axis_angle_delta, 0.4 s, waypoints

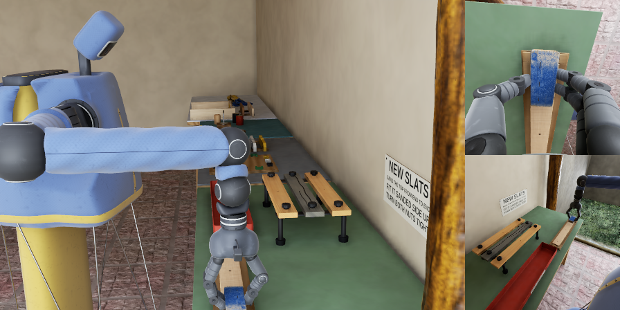R 672 -539 51, 0 1 -100, -96 -27 0, 40, tips 0 -30 175, 15 32 177, -15 32 177. Base. Camera 924 -1609 650, -22 95 -23, 97 22 -3

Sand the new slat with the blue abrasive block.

position: -2.7 8.9 -0.8; rotation: -0.69 -0.59 0.42 0.4; gripper: 2.5; thumb: 0.0 4.0 -1.9; index: 0.0 -3.3 -1.1; middle: 0.0 -3.2 -1.1
base: 0.0 0.0 -0.1
